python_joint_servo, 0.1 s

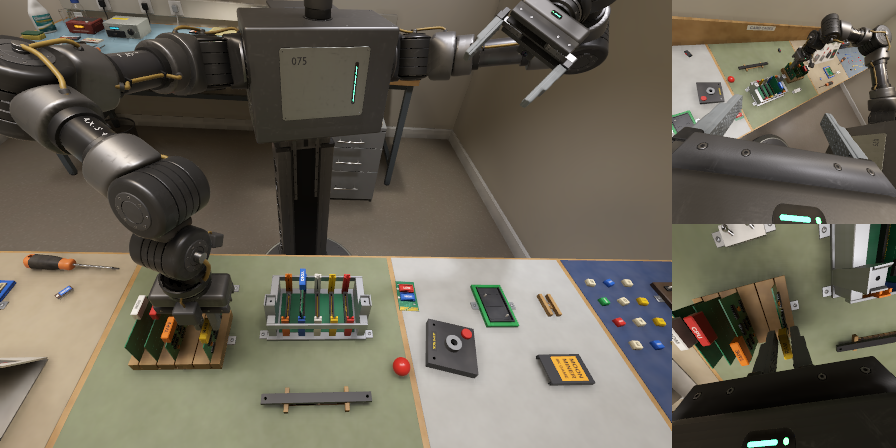R joints 106 37 -118 92 -72 12 158, 560 -328 103, 0 0 -100, 25 97 0, 19. L joints 108 57 -54 117 -70 33 -50, 452 198 471, 26 -77 -58, -79 -51 33, 110. Torso joints 740. Base. Camera 873 -222 639, -66 26 -71, 29 95 7
right.servo_j([1.855, 0.651, -2.052, 1.604, -1.259, 0.217, 2.756])
right.gripper.move(0.019)
left.servo_j([1.888, 0.996, -0.937, 2.041, -1.226, 0.575, -0.876])
left.gripper.move(0.110)
torso.move(0.740)
base.move(0.000, 0.000, 0.000)

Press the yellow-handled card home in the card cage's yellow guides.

right.servo_j([1.850, 0.651, -2.052, 1.601, -1.255, 0.214, 2.755])
